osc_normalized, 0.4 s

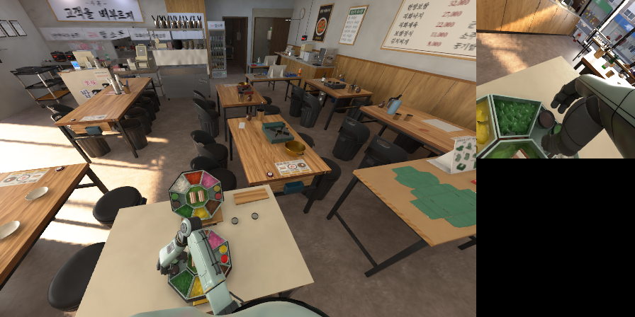R 116 442 890, 0 0 -100, -91 42 0, 56, tips 19 19 148, 31 94 150, 9 94 150, -13 48 80. Base. Head 38 40. Camera 96 53 1764, 60 47 -64, 61 -79 0

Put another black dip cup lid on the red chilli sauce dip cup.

[0.550, -0.149, 0.062, -0.003, -0.003, -0.373, 0.00, 0.000, 0.000, 0.000, 0.000, 0.000, 0.000, 0.000, 0.000, 0.000, 0.000, 0.000, 0.000, 0.000, 0.000, 0.000, 0.000, 0.000]
